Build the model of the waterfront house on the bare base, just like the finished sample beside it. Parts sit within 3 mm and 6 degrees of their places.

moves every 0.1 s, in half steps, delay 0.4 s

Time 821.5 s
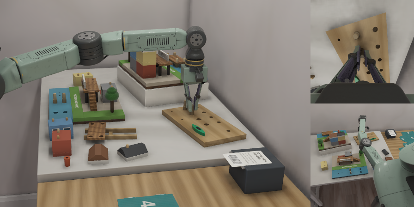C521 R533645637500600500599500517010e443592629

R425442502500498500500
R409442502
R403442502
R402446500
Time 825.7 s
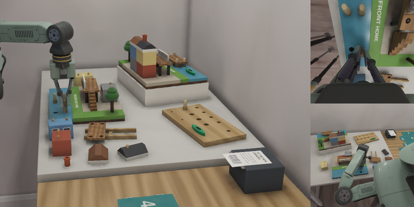C521 R420643636500600504598499521009e334592661

hold
R500500500
hold
hold
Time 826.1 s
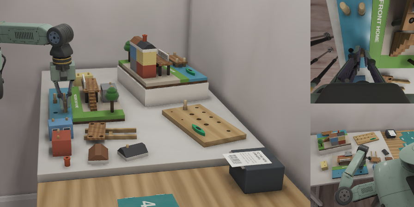C521 R420644636500600504598499521009e334591661

hold
R500500500500500500513
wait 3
R500498500
R500488500
R503476500500500500506
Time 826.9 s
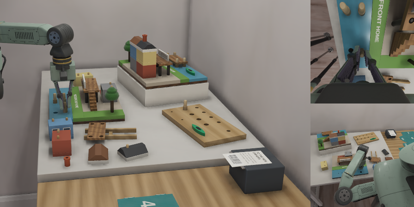C521 R420644636500600504598499521019e333591661

R508458503
R522448510
R550454521
R577468531
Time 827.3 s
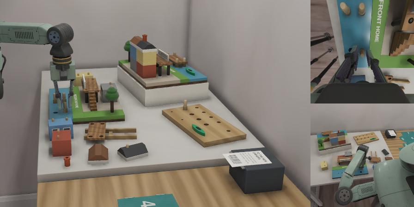C521 R420643636500600504598499521022e334590661

R593484541
R603494546500502500500
R605498544
R603500540
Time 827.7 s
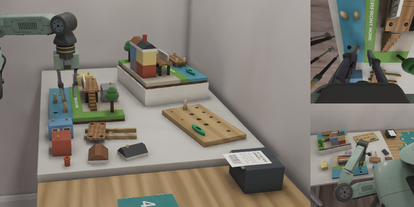C521 R427633639500600504598499521028e343585663

R608500536499500498500
R611500531
R612500522
R611500512502502499500
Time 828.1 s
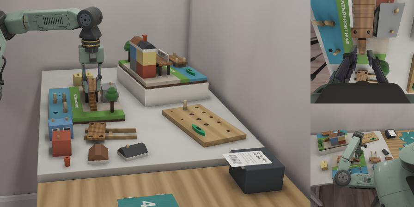C521 R448631648500600503598500520028e364583666

R613500505
R615500498500502497500
R613500493
R612500485
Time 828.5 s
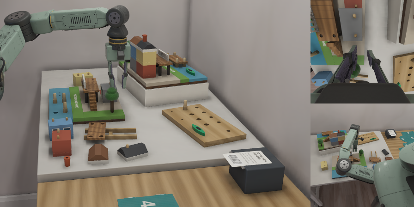C521 R471631654499600501598501520028e386583665

R612500480
R609500477499502498500
R607504476
R598510479
